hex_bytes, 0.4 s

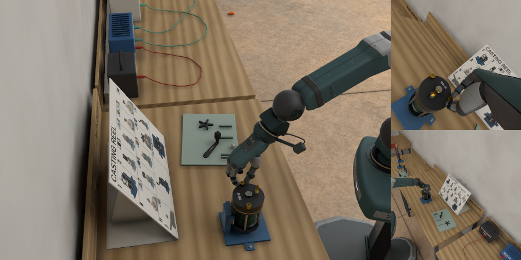R 124 815 724, 0 100 0, -94 0 -34, 3, tips 19 35 124, 16 61 125, 7 44 74. Base. Camera 969, 0 66 75, 100 0 0

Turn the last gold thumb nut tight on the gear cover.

8008008008027F380FF387B37AE80E800800800800800800800800800
